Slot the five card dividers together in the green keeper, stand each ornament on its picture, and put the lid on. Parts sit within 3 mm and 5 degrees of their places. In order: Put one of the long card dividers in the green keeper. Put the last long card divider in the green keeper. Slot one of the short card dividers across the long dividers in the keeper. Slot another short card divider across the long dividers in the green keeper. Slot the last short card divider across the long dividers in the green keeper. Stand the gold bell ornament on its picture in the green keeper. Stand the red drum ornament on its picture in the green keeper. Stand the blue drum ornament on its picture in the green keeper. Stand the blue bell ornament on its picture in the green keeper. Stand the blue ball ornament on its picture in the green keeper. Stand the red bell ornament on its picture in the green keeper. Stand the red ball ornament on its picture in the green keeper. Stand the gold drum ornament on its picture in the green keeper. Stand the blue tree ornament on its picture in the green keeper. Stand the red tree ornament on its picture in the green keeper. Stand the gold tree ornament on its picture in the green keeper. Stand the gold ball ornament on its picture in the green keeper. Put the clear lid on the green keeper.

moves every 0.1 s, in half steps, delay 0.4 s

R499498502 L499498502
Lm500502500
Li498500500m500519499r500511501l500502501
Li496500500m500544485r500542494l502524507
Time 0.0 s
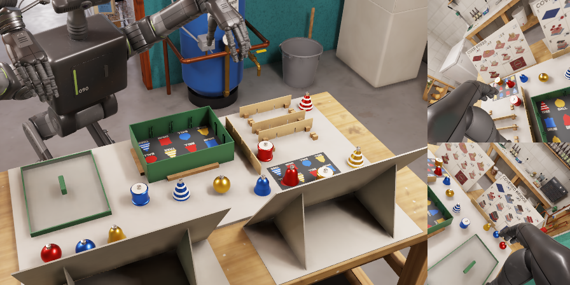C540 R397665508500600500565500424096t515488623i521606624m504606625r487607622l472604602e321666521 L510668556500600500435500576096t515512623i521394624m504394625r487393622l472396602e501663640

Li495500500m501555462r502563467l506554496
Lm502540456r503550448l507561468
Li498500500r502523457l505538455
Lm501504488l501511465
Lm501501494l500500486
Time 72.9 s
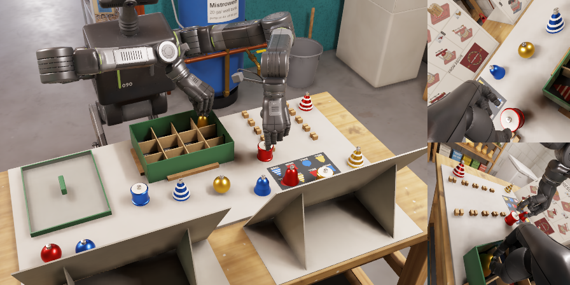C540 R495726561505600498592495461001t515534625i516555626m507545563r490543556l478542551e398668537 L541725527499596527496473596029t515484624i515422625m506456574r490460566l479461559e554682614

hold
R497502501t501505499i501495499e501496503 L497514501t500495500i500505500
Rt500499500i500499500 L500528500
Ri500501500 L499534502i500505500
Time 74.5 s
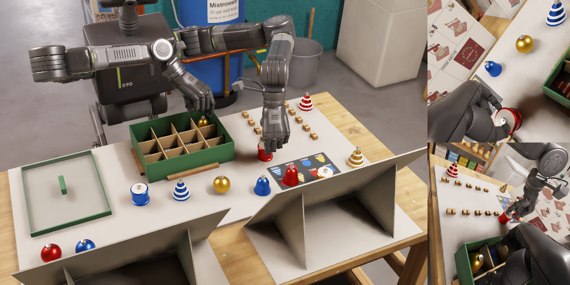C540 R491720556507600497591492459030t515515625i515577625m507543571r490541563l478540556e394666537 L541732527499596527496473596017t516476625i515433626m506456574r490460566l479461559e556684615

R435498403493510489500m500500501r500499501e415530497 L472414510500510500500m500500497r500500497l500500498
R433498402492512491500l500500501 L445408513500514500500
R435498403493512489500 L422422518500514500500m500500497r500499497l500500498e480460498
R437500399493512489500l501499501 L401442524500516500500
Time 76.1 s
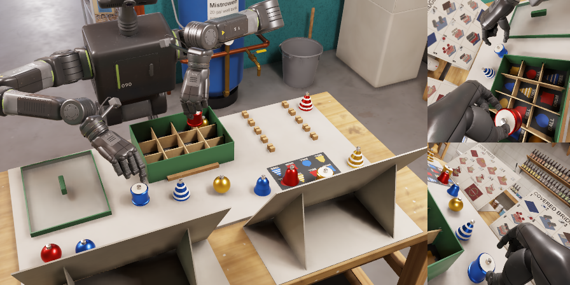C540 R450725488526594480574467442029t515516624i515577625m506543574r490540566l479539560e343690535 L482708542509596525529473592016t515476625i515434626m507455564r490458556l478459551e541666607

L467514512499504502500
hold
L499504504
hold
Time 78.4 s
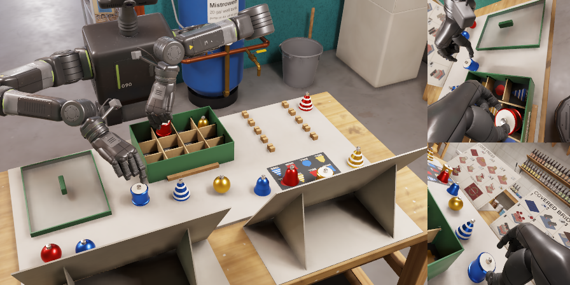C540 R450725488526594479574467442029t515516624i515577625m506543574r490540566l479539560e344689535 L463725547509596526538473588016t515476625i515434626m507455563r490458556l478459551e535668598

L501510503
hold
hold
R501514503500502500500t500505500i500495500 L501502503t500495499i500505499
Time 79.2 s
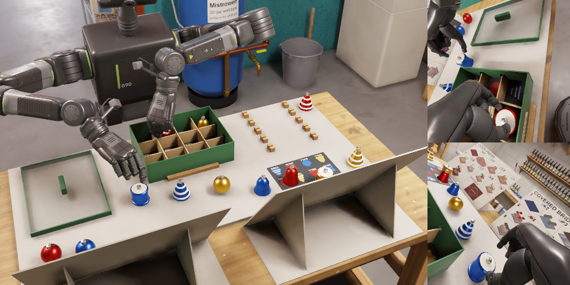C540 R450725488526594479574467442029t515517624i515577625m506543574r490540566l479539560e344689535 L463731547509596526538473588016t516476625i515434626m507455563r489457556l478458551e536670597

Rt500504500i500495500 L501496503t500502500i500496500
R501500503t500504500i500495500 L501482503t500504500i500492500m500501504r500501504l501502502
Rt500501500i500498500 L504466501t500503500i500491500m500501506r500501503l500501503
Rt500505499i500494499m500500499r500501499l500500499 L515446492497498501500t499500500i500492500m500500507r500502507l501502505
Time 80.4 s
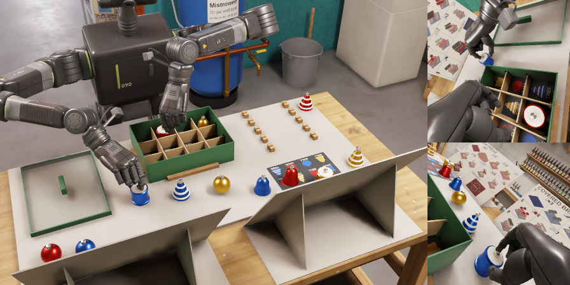C540 R450731488526594480574467441015t515525624i515567626m507543570r490540562l479539556e344692535 L477719536506598521531478592023t515480625i515426625m506456574r490459563l478460557e540669602

R544422557500490500500m500500497r500501498l500501498e529454501 L591498442487484502500l501501501e513516504
R558440574500490500500 L590498439487482500500e510518501
R565458583500490500500 L592498440487482500500e508520496
R568480588500490500500m500501498r499501499l500501499 L590498439487484502500e505522491
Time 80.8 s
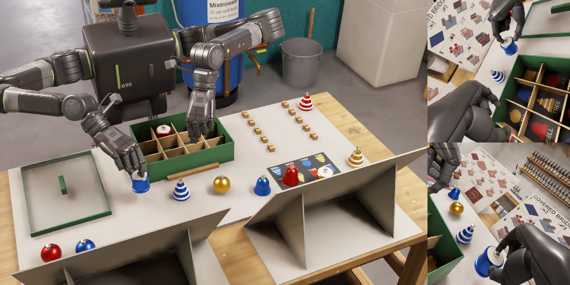C540 R453717491527594480576466444015t515525624i515567626m507544567r490540559l479539553e345686535 L495718524503599514521486597023t515479625i515427625m506456574r490459566l478460559e545674604

R569490590500488500500 L592500440487484502500e502520488
R569496590500488500500 L590502439487484500500
R571498591500490500500m500501499r500501499l500501499 L587506442487486500500
R571498591500490500500 L579512446489488501500
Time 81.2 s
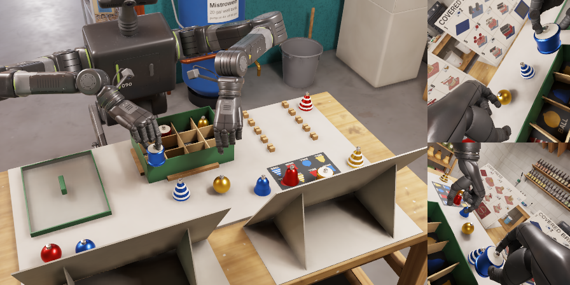C540 R465709506528594482579466449015t515525624i515567626m507544564r490541557l479540552e353679535 L513718511501600506510494599023t515479625i515427625m506456574r490459566l479461560e547678604

R569498590500490500500e572472499 L567522457492490499500
R567498590501490498500r500502499e575472504 L541526471494492500500
R565498589501490498500 L519522487
R561504583500490500500 L503516499498498499500
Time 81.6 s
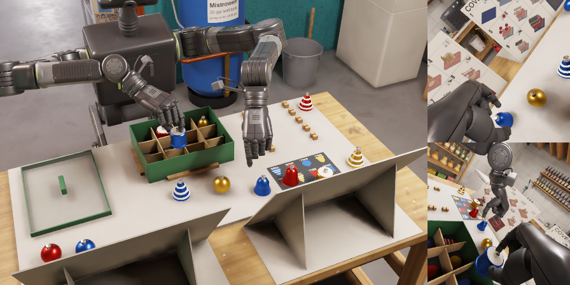C540 R479708524529594484583467455016t515525624i515567626m507545562r490542556l478541551e366674533 L531720499500600499500501600023t515479625i515427625m506456574r490459566l479461560e546682600

R553506570500492500500
R537510548
R518512527 L497496501
R505508510
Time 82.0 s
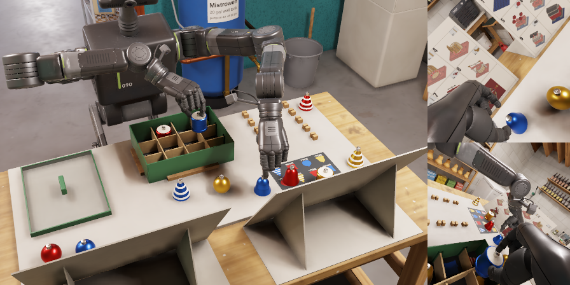C540 R492709541530594486586467461016t515525624i515567626m507545562r490543555l478542550e380669534 L537725495500600496497504600023t515479625i515427625m506456574r490459566l479461560e546686598

hold
hold
R497498501
hold
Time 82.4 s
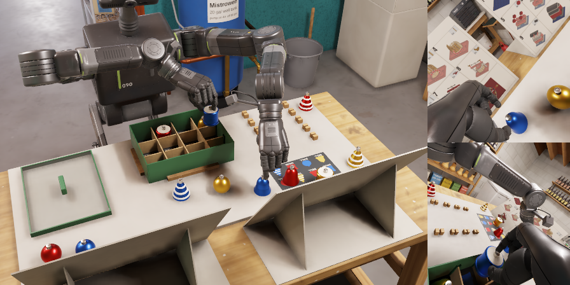C540 R498711548531594487586467462016t515525624i515567626m507545562r490543555l478542550e388668535 L537725495500600496497504600023t515479625i515427625m506456574r490459566l479461560e546686598

hold
hold
R496498501 L496498501
R494498500 L494498500
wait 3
R498518499502500501500
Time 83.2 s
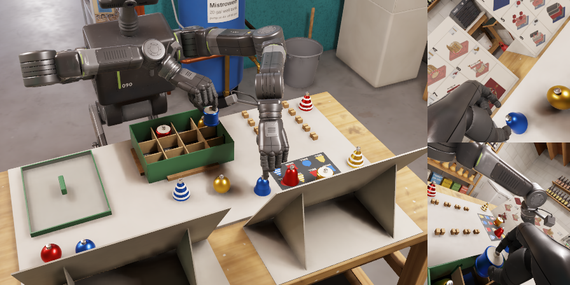C540 R498711548531594487586467462016t515525624i515567626m507545562r490543555l478542550e387669535 L536725495500600496497504600023t515479625i515427625m506456574r490459566l479461560e546686598

R498538499504498501500
R498556499504498501500
R498558499
R497556501
R499548504e508522490
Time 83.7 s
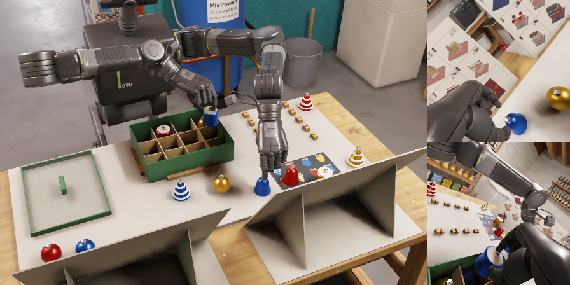C540 R498712548531594487586467462016t515525624i515567626m507545562r490543555l478542550e387669534 L536725495500600496497504600023t515479625i515427625m506456574r490459566l479461560e546686598

R499536504e509520492
R497526503e506518494
R496520501e502514494
R498514499e503508497
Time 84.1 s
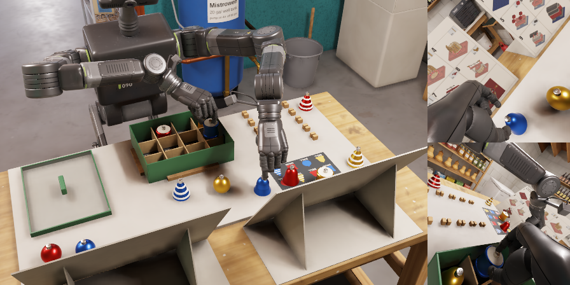C540 R498725547530595489587468462016t515525624i515567626m507545562r490543555l478542550e389677531 L536725494500600496497504600023t515479625i515427625m506456574r490459566l479461560e546686598

Re503506499
hold
hold
hold
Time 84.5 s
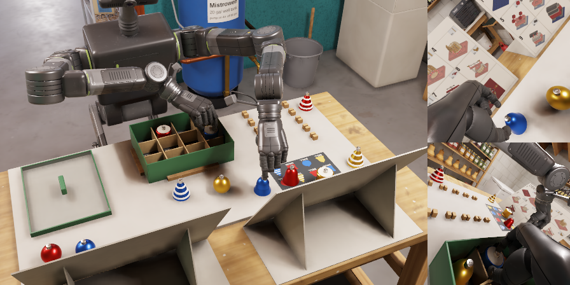C540 R498730548530595489587468462016t515525624i515567626m507545562r490543555l478542550e390679530 L536725495500600496497504600023t515479625i515427625m506456574r490459566l479461560e546686598

R496500501t500507499i502492498 L497508501t500496500i500503500
R496502501t500502500i501497500 L497522501t500494500i500505500
Rt500499500i500501500 L499528502i500505500
Rt500498500 L499520502t500495500i500505500
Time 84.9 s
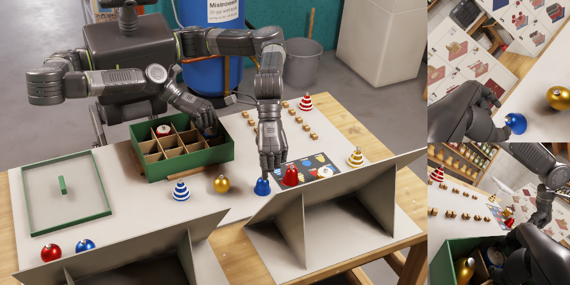C540 R498731548530595489587468462016t515525624i515567626m507545562r490543555l478542550e390679530 L536725494500600496497504600023t515479625i515427625m506456574r490459566l479461560e546686598

R496500501t500497500i500501500 L497510501t500495500i500505500
R496494501t500496500i500501500 Lt500495500i500505500
R496480501t500493500i500505499m500499502r500499501l500499501 Lt499495500i500505500
R494462498500502500500t499492500i500504499m500499505r500499502l501497503 Lt499495500i500506500
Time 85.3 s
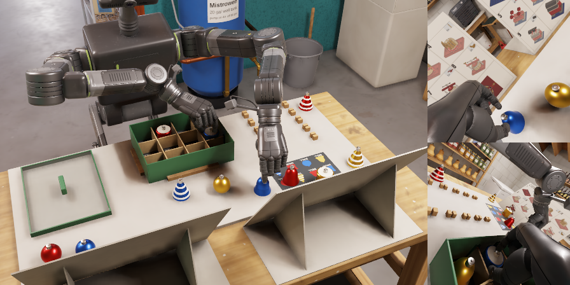C540 R498731548530595489587468462016t515526624i515569626m507545562r490543555l478542550e390679530 L536729495500600496497504600015t516474625i515431625m506456574r490459566l479461560e547687598

R484444484502506501500t499493500i500502499m500499506r500498506l500499504 Lt499495500i500506500
R472438463502510501500t499499500m500500506r500499504l500499503 Lt500494500i501506500
R456452437503514503500t500502500i500499500m499500506r500499506l501500506 Lt500494500i501506500
R441472417505518504500m499499505r500499505 Lt501496498i501505498r500500499
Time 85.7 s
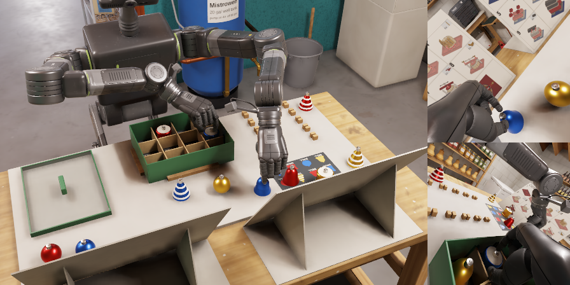C540 R498729548530595489587468462021t516522624i515572626m507545563r490543556l478541551e390679530 L536731494500600496497504600006t515468625i515437626m506456574r490459566l479461560e547688598

R434486407505522504500 Lt501492497i501509497m500500498r500500497l500500498
R435492405505522504500m500500502e438504503 L496498501t501490496i501509496m500500497l501500497
R435496405504524506500r500500501l500500501 L497482503t501489497i501510497m500500497r500500497
R434496407504524506500 L496462505498502499500m500500497r500500497l501499497e494484498
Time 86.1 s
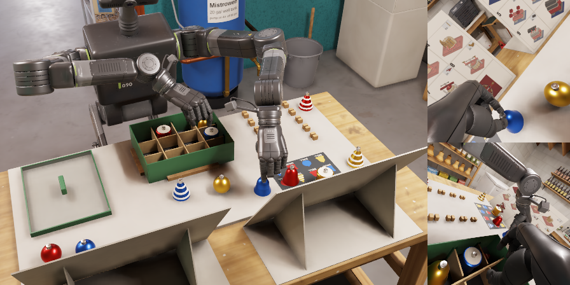C540 R490719536527596489584471454023t515520624i515573625m506544572r490541564l479539558e380674532 L536730495500600496497504600001t515465625i516442627m506456574r490460566l479461560e547688598

R432496406504526506500 L490434505498506499500t501490497m500500497r500500497e488470498
R432498406504526506500 L476416509500512500500
R433498404506528506500 L454412518500516500500m500500497r500500497l500500498
R435498405506526506500 L434420529500518500500
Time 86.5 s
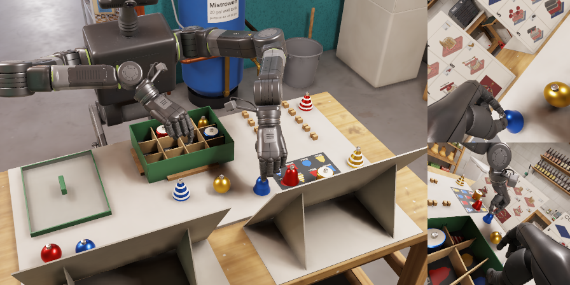C540 R479719520523597488577475442023t515520624i515573625m506543574r490540566l479539559e370674532 L536729495500600496497504600000t515464625i516442626m507456571r490460563l479461557e547688598

R435498405506526506500 L416442537500518500500m500500497r500499497l500500498
R435498405504528506500 L404460542500520500500
R437498405504528506500 L399480544500520500500m500500497r500499498l500499498e498478512
R437498405504526506500 L397488544500520500500
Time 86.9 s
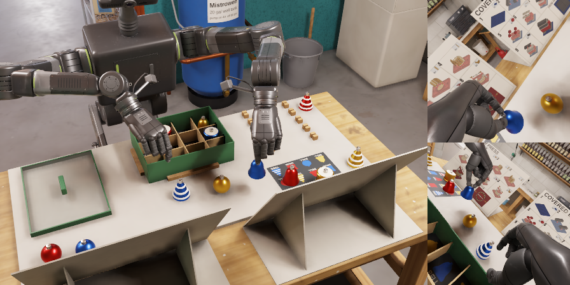C540 R465718501517598489566480428023t515520624i515573625m506543574r490540566l479539560e362676533 L530714497500600495505505600000t515464625i516442626m507456568r490460560l479460554e545682599

R433498404504526506500 L396496546502520501500
R435498405504526506500e512502496 L395498543502520501500m500499498r500499499l500499499
R435498405504526506500 L397500544500520500500
R437496405504524506500 L399500544499518502500e485484493
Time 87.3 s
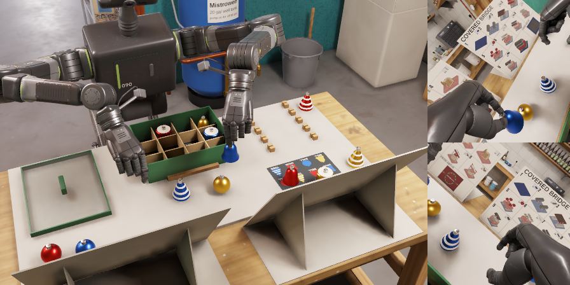C540 R451719479511599491551486415023t515520624i515573625m506543574r490540566l479539560e359679533 L509707506500600495520505598000t515464625i516442626m507456564r490459557l478460552e545676602

R434500407504524506500 L406502543499516502500
R438504408503522505500 L416504537501514503500
R444514416503520505500 L444512524
R454522430503516505500 L470514513500504500500
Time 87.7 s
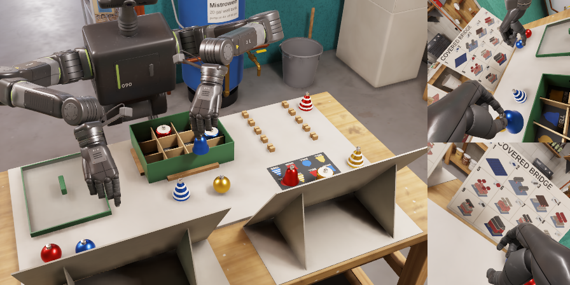C540 R438719460506600493536492407023t515520624i515573625m506543574r490540566l479539560e361680532 L489707514499600495532505595000t515464625i516442626m507455562r490458556l478459551e543673602

R470526456501512503500 L489510507500502500500
R485524480 L498502506
R497514497497502501500
hold
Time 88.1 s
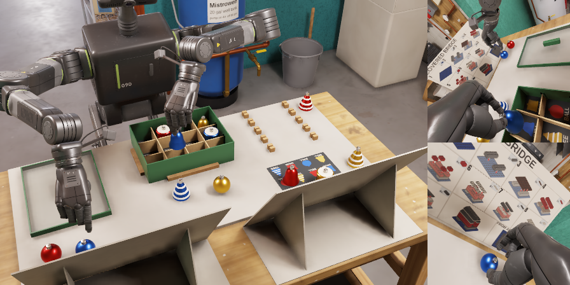C540 R427721445502600496524495403023t515520624i515573625m506543574r490540566l479539560e366682530 L476709519498600496538504592000t515464625i516442626m507455562r490458556l478459551e541672601

hold
hold
hold
hold
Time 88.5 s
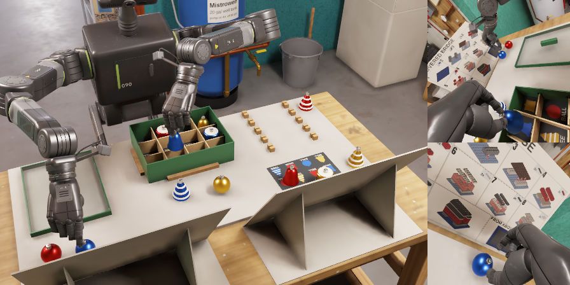C540 R424725440501600496521496402023t515520624i515573625m506543574r490540566l479539560e369685528 L476710519498600496539504592000t515464625i516442626m507455562r490458556l478459551e541672600

R503496505 L501498503
L503498503
R503496505
hold
R501496503
hold
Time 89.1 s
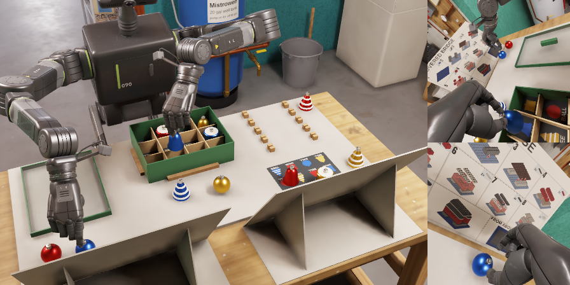C540 R424725440501600496521495402023t515520624i515573625m506543574r490540566l479539560e369685528 L476710519498600496539504592000t515464625i516442626m507455562r490458556l478459551e541672600

L501500503
L501516503
L503534503
L503550503e509520497
L503556503499500502500e511520499
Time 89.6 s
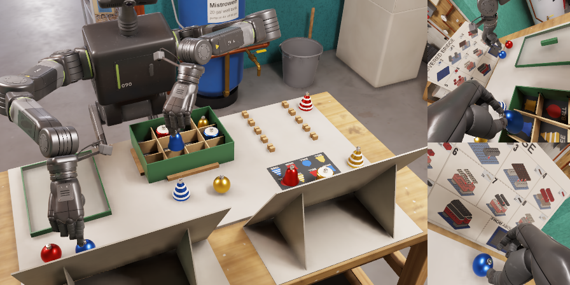C540 R424725440501600496521495402023t515520624i515573625m506543574r490540566l479539560e369685528 L476710519498600496539504592000t515464625i516442626m507455562r490458556l478459551e541672600

L501556503
L501550503
L499538502
L499528504
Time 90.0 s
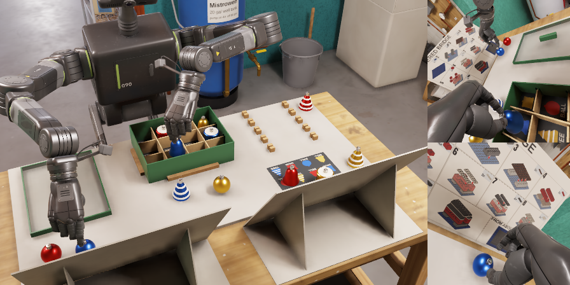C540 R424725440501600496521496402023t515520624i515573625m506543574r490540566l479539560e369685528 L476717519498600496539505592000t515464625i516442626m507455562r490458556l478459551e542674600

L499518502
L501512503
L501508503
hold
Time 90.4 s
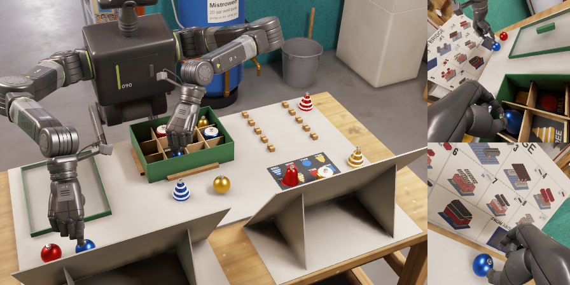C540 R425725440501600496521495402023t515520624i515573625m506543574r490540566l479539560e369686528 L476727519497600496539505592000t515464625i516442626m507455562r490458556l478459551e544678600

hold
R501510503t500504500i500496500 Lt501495498i501506498
R501524503 L501502503t500499500i500501500
R499528502t500504500i500496500 Lt500501500i500499500
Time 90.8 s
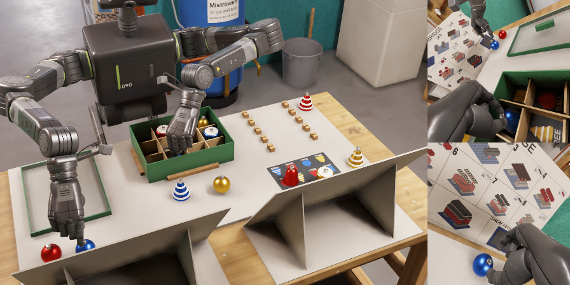C540 R424725440501600496521495402023t515520624i515573625m506543574r490540566l479539560e369686528 L476729519497600496539505592000t515464625i516442626m507455562r490458556l478459551e544680599

R499520502t500504500i500496500 Lt500502500i500498500
R499510502i500496500 L499500502t500502500i500498500
R499506504t500503500i500496500 L499496502t500503500i499497500
Rt500504500i500495500 L499480502t500508500i499492499m500500502r500501502l501501502
L506464502t500513500i499489499m500501507r500502506l501502505
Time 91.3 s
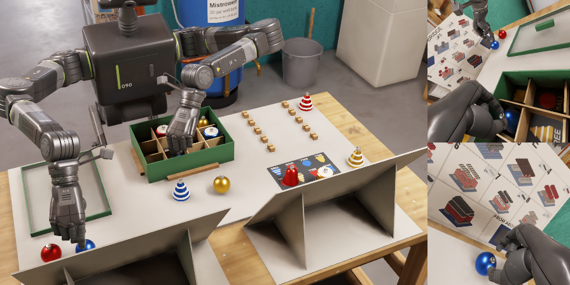C540 R424729440501600496521496402017t515524624i515570625m506543574r490540566l479539560e368688528 L476730519497600496539505592003t515465625i516441626m507455562r490458556l478459551e544680599

R501496503t499504500i500495500 L523448499500498500500t501508500i500493500m500501505l500501504e500480513
Rt499504500i500495500 L550446495500494500500i500497500m499501507l500501503
Ri501495500 L580456488500488500500t500499500m499501505r500500502l500500502
Rt500504500i501495500 L600476485500486500500i500501500m500500505r500500502
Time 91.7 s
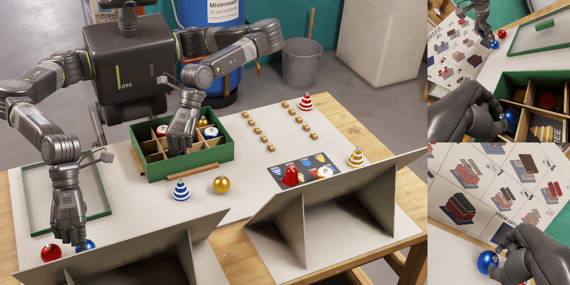C540 R424731440501600496521496402010t516529624i515565625m506544574r490540566l479539560e368688528 L476728519498600496539505592011t514471625i515435626m507455563r490459557l478459552e544679599

Rt500504500i500495500 L609490481500484500500r500500502l500500502
R501494503t500504500i500498500 L614494481500482500500m500500502r500500502e523516525
R501480504t501503499i501496498 L611496482500482500500r500500502l500500502e518512521
R500460506500498500500t501507498i501492497m500500497r500500497l500500497 L609496481499482497500e515512518
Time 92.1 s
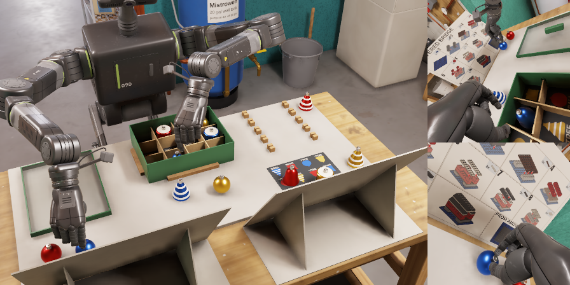C540 R424731440501600496521495402004t515533624i516560626m506544574r490540566l479539560e368688528 L485720518498600496535505593019t515477625i515430625m506457571r490460562l478461556e546677603

R504432514500492500500t501508497i501491497l501500497 L609496481499482497500l501500501e513514513
R510414527500486500500t501509497m500500497r500500497 L611498482501480498500e510516508
R523410550500482500500m500500497r500500497l501501497 L609498483500480500500e507514504
R533422572500480500500t501506498i501494498m500500497 L609500483500482500500e504514499
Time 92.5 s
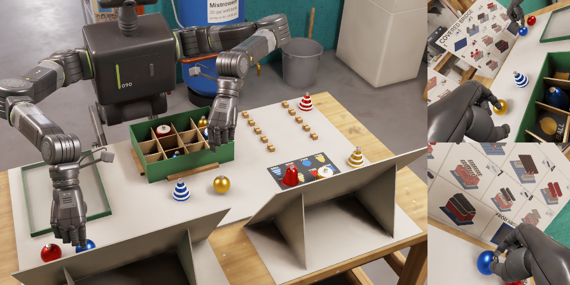C540 R425729440501600496521496402001t515534625i516557625m506544574r490540566l479539560e369687528 L509718513498600496523504597017t515476625i515430626m506457574r490460565l478461559e551681609

R541446592500478500500t500504499i501496499m500500497r500500497l500500498 L609504481498482499500e501512492
R544460601500476500500i501495499m500500497r500501498l499501499 L607504481498484499500
R546484608502476501500t501506498i501494498 L596516483499486497500
R550492609502476501500i501493498l500501499 L583522485501488498500
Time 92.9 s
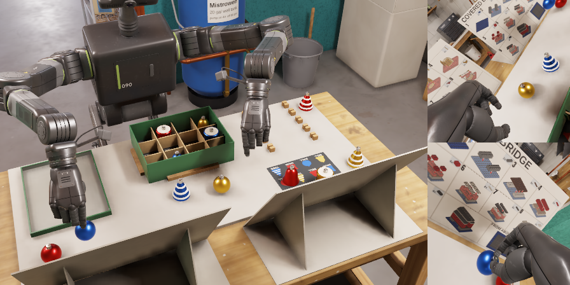C540 R427715445501600496528495404001t515535624i516557625m506544571r490540562l479540556e368681530 L529718510499600496512504599017t515476625i515430626m506457574r490460566l479461559e553683611

R550498609502474501500t501508498m500500498r499501499e481486513 L554524490501492498500
R550498609502474501500t501509498i501492497r499501498l500500498 L526524498
R548498609503474499500m500501497 L504514501498498499500
R548498609501474498500t501507498i501493498r500501498
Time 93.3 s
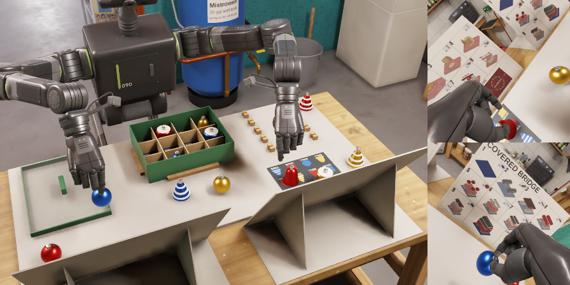C540 R437707466502600496545495411001t515534624i516556626m506544567r490541559l478541554e360676534 L552721505500600496500504600017t515476625i515430626m506457574r490460566l479461559e553687608

R548498609501474498500t501509498i501492498
R549498607500474500500t501509497i501492497l500501499
R549498607502474501500e518482504
R550498609502474501500t501507498i501493497
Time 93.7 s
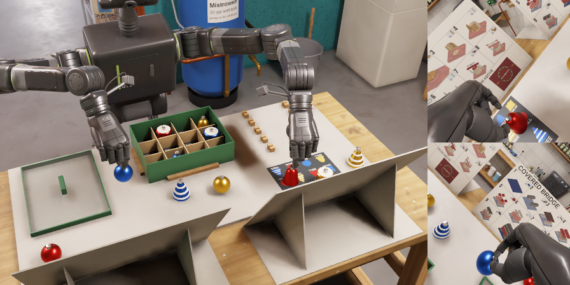C540 R446707485502600496558496418001t515534624i516556625m506545565r490542558l478541552e358674535 L557725504500600496497504600017t515476625i515430626m506457574r490460566l479461559e554689608

R548498609500474500500t501506498i501494498l501500501
R550500609501474498500t501505499i501495499m500499501r500500501l501499501
R549498607501476498500t501504499i501496499m500499502r500499502l501499502
R549498607502476501500m500499503r500499502e545476504
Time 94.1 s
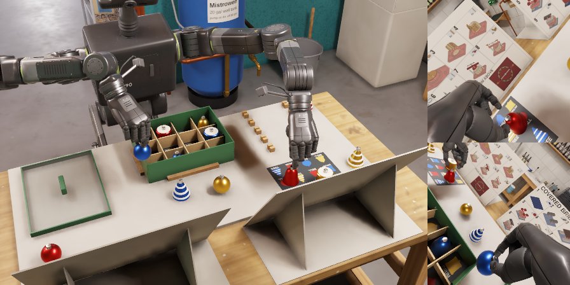C540 R456707506503600497571496430001t515535624i516556625m506545564r490543556l478542551e359671536 L557725504500600495497505600017t515476625i515430626m506457574r490460566l479461559e554689608

R548498609502478501500r500499502l500499502
R548500609500478500500m500500502
R544504601501482498500
R537506586501484498500
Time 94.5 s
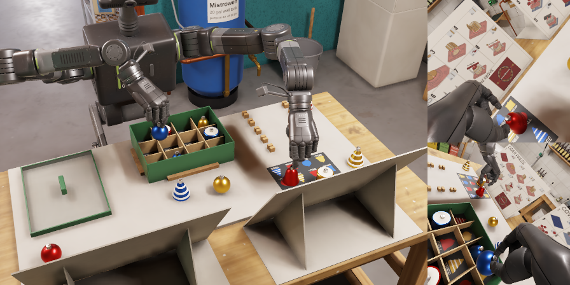C540 R466707527504600497582495443001t515534624i516557626m506544564r490542558l478541552e365668537 L557725504500600495497505600017t515476625i515430626m506457574r490460566l479461559e554689608

R525510559502490501500
R512512533500494500500
R504510514
R498504506501498498500
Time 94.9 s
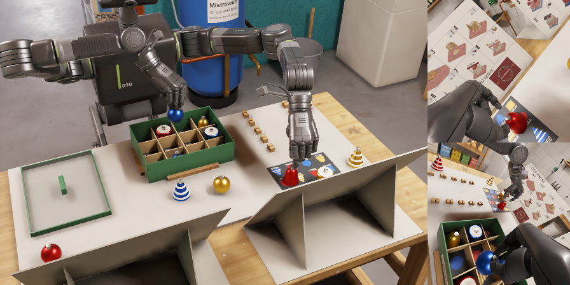C540 R476708548504600498590496456001t515534624i516557626m506544567r490541560l478540554e375663538 L557725504500600495497505600017t515476625i515430626m506457574r490460566l479461559e554689608

hold
hold
hold
hold
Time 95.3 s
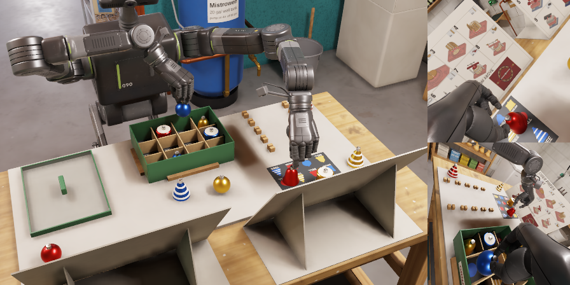C540 R480710556504600498592496460001t515534624i516557626m506544567r490541560l478540554e380662539 L557725504500600495497505600017t515476625i515430626m506457574r490460566l479461559e554689608

R496498499 L497496501
R494498498 L496496501
R494498498
hold
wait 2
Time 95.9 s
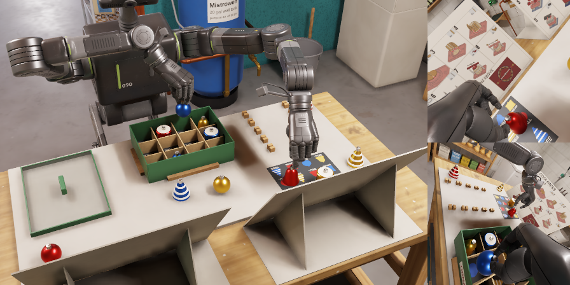C540 R479710556504600498592496461001t515534624i516557626m506544567r490541560l478540554e380662538 L557725504500600495497505600017t515476625i515430626m506457574r490460566l479461559e554689608

R498516499e501502498
R498536499
R498554499502500501500
R497558501
R498556499
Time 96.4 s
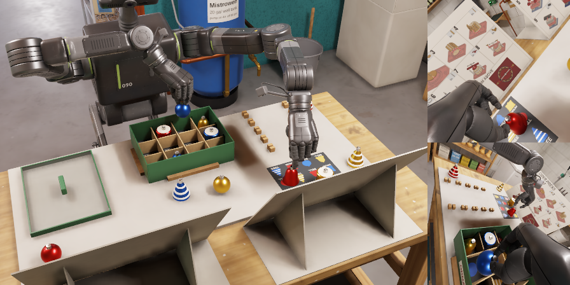C540 R479711556504600498592496461001t515534624i516557626m506544567r490541560l478540554e380662538 L557725504500600495497505600017t515476625i515430626m506457574r490460566l479461559e553689608

R497548501
R497536501
R497526503
R497518501
